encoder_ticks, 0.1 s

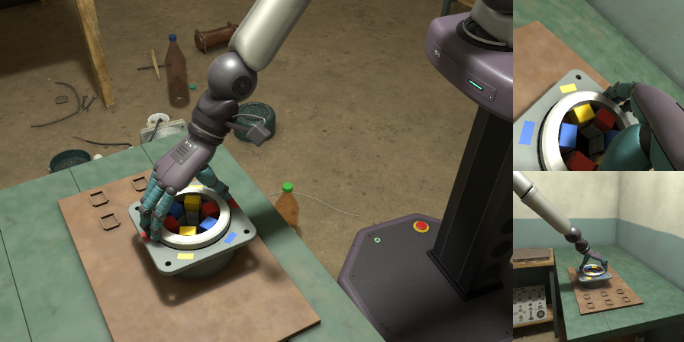R joints 6 58 16 79 -3 9 -14, 697 103 88, -2 5 -100, 96 29 0, 96, tips 15 -23 117, 22 116 119, 4 115 120, -12 110 120, -28 106 101. Torso joints 720. Camera 815 729 736, -26 -70 -66, -94 35 0
2113,2709,2235,2948,2010,2151,1890,96,15,-23,117,22,116,119,4,115,120,-12,110,120,-28,106,101,720

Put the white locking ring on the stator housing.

2113,2713,2234,2947,2009,2147,1889,96,12,-13,120,20,102,123,5,104,123,-11,103,122,-28,107,101,720
